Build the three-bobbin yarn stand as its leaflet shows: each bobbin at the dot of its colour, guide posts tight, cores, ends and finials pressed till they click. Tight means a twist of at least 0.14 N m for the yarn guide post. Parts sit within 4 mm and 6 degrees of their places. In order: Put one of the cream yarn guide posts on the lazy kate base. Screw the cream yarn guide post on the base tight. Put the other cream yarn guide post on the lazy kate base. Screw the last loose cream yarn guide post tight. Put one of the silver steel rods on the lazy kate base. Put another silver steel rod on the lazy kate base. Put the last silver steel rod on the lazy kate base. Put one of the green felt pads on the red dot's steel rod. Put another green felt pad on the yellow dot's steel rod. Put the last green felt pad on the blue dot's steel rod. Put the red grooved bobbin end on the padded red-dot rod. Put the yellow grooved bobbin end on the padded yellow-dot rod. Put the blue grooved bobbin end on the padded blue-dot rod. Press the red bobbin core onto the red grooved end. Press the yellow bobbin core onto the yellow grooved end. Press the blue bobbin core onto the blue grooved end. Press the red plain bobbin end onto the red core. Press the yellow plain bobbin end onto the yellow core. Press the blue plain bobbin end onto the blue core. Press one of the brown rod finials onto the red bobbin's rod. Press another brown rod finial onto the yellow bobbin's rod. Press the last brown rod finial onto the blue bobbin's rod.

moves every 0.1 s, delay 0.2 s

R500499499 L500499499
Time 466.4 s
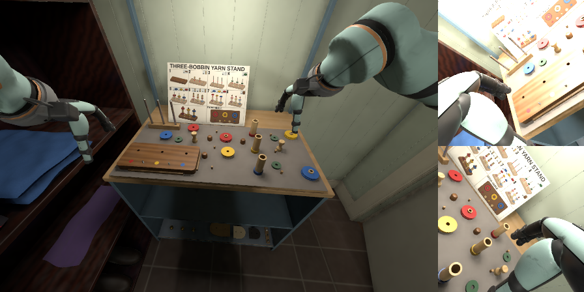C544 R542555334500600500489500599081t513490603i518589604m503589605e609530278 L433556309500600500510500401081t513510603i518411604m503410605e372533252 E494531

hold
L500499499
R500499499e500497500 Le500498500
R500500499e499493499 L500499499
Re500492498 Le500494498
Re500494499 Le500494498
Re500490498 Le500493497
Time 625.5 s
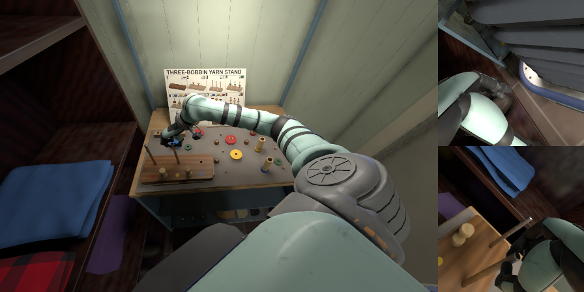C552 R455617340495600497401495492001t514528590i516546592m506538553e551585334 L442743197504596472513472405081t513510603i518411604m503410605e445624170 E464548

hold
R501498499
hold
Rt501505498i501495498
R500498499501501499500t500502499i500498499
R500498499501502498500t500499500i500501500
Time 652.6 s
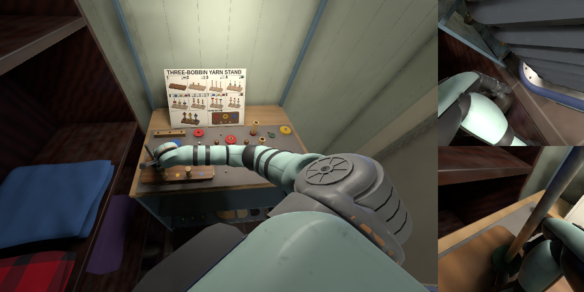C552 R431645339465593487465500594021t513516591i514561592m505538554e530604321 L442743197504596472513472405081t513510603i518411604m503410605e445624170 E464548

R500498500500499500500t500498500i500501500
R500498500500498500500t500497500i500502500
Rt499497500i500503500
R501495499t499496500i499504500
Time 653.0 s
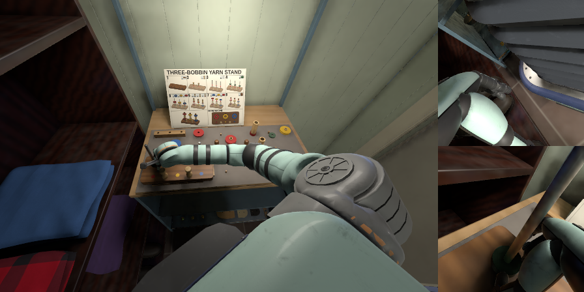C552 R431645339466593486463500593024t513514591i513563592m505538554e530603322 L442743197504596472513472405081t513510603i518411604m503410605e445624170 E464548

R501491499500501500500t499498500m500499504
R500481499500502500500t501499500m500500505
R500470499500503501500t501500500m500500505e498493506
R501459500m500500504e497488509
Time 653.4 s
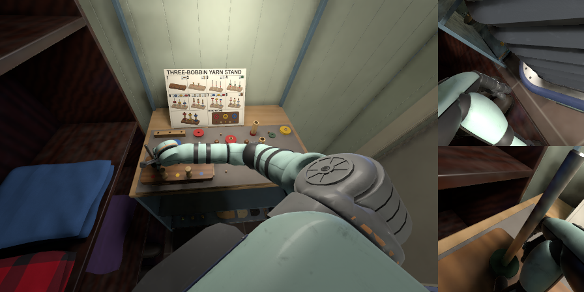C552 R431641338466593486464500593028t512511591i513567592m505537557e530603322 L442743197504596472513472405081t513510603i518411604m503410605e445624170 E464548

R501450500500501500500m500499503e495486511
R501446500e492484512
R504449499i500500499m500500501e495484511
R520461501500498499500m500500501
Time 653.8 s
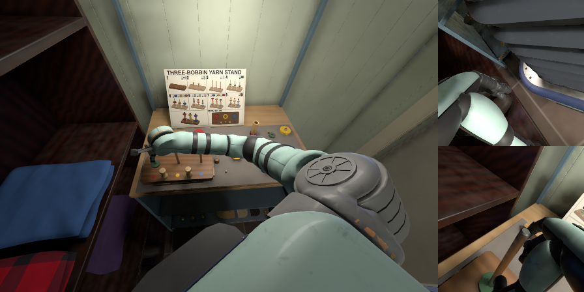C552 R432618339464593487466500594028t513511591i513567592m505536562e528597327 L442743197504596472513472405081t513510603i518411604m503410605e445624170 E464548

R537475504500496499500
R548488505500495500500
R553496505499494500500
R554499506499494500500
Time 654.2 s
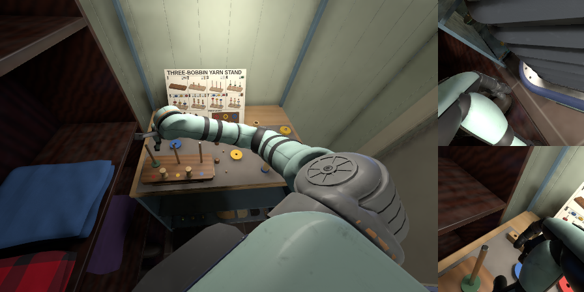C552 R445609340465593486462499592028t513511591i513567591m505536562e541593331 L443744197504596472513472405081t513510603i518411604m503410605e445624170 E464548

R554498506500494499500
R553498505500494499500
R552499505499495500500
R553503505499495500500
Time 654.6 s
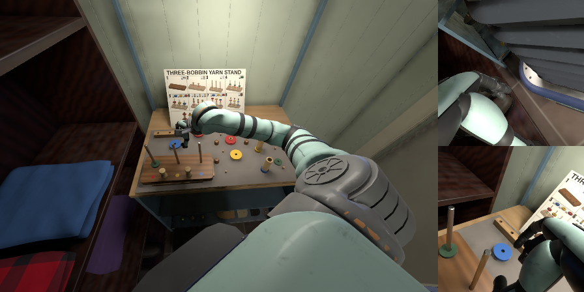C552 R469609342467593483454499589028t513511591i513567591m505536562e566589328 L442744197504596472513472405081t513510603i518411604m503410605e445624170 E464548

R553506505500494499500
R552508505500494499500
R551510505500495500500
R550512506500495500500e539474469
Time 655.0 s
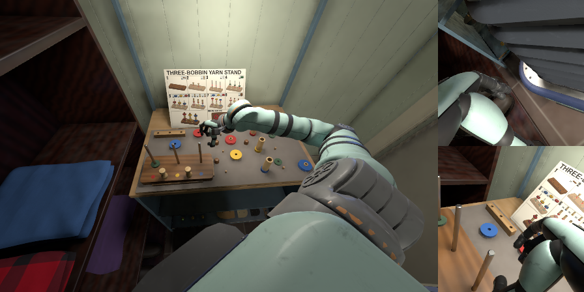C552 R495612345468593480445500584028t513511591i513567591m505536562e591578318 L442744197504596472513472405081t513510603i518411604m503410605e445624170 E464548

R550512506500495499500e533473470
R550512505500495499500e527472472
R549512505500495499500e522478473
R549512505500495499500e518490472
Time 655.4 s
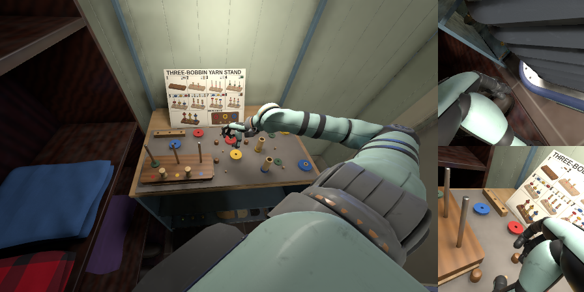C552 R515617347470593478440500580028t513511591i513567591m505536562e606565304 L442743197504596472513472405081t513510603i518411604m503410605e444624170 E464548

R550513505500495499500e515504470
R550513506500494500500
R550513505499494500500
R549513505499495499500
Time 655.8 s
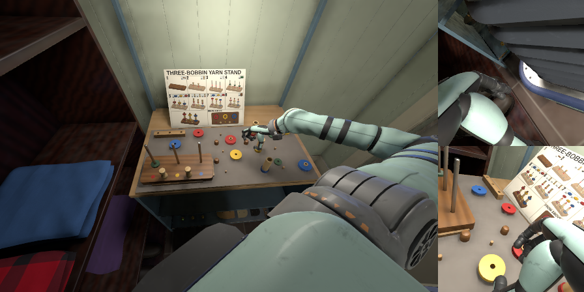C552 R537623350472593476434499575028t513511591i513567591m505536562e613566291 L442743197504596472513472405081t513510603i518411604m503410605e444624170 E464548

R549514505500495499500
R547516504500495499500
R544519504499495499500
R538520504499495499500
